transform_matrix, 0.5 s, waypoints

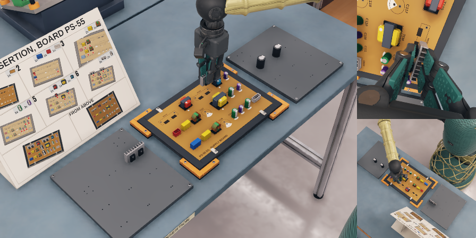R 760 -69 88, 0 -1 -100, 100 9 0, 15. Camera -69 724 1102, 53 -44 -72, -63 -77 0
matrix: -0.093 0.996 -0.001 0.760 0.996 0.093 -0.005 -0.069 -0.005 -0.002 -1.000 0.088; gripper: 0.015

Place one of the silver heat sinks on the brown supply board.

matrix: -0.093 0.996 0.001 0.760 0.996 0.093 0.001 -0.044 0.001 0.001 -1.000 0.061; gripper: 0.000
